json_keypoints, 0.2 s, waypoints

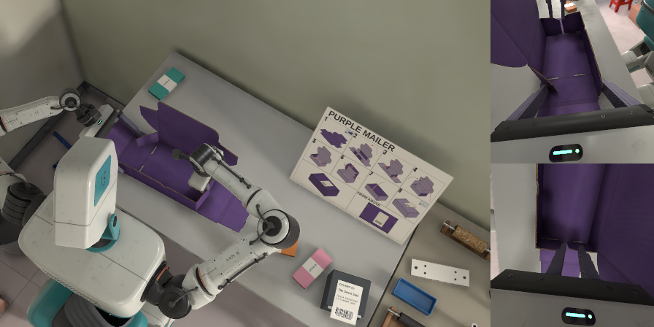R 427 -110 77, 17 0 -98, 98 3 17, 31. L 397 163 28, 2 -76 -65, -100 -2 0, 126. Base. Camera -180 -405 1686, 40 13 -91, 49 -87 9
{"right": {"points": [406.1, -110.3, 194.7, 402.0, -110.7, 72.1, 451.8, -109.3, 80.9]}, "left": {"points": [395.0, 254.8, 105.3, 323.9, 161.6, 27.8, 470.0, 164.9, 27.7]}, "base": [0.0, 0.0, 0.000]}

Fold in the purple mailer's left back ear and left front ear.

{"right": {"points": [412.0, -112.7, 178.8, 405.9, -112.1, 56.1, 457.3, -110.6, 64.6]}, "left": {"points": [414.7, 231.4, 104.9, 357.4, 138.7, 27.8, 474.5, 140.3, 27.7]}, "base": [-0.1, 0.0, 0.000]}
